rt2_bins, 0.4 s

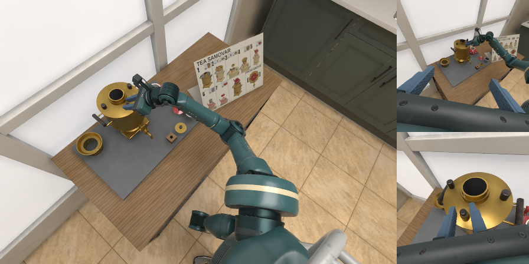R 526 -500 280, 81 -1 -58, -1 -100 1, 26. L 378 44 572, 29 -83 -48, -96 -26 -12, 110. Base. Camera 240 -121 971, -1 -41 -91, -98 -16 8

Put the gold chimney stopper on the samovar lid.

0 92 127 135 128 126 121 167 128 128 128 128 128 128 0 128 128 128
